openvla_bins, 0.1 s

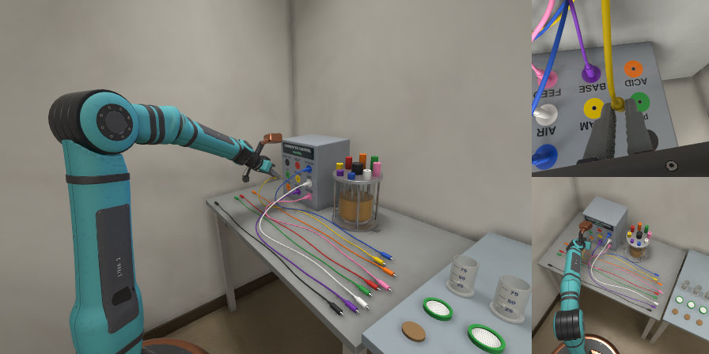R 44 -9 1122, 64 40 65, -65 -16 74, 12. Base. Camera 1251, -7 -95 -31

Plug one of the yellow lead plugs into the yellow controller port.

136 131 124 132 135 128 1 128 128 128
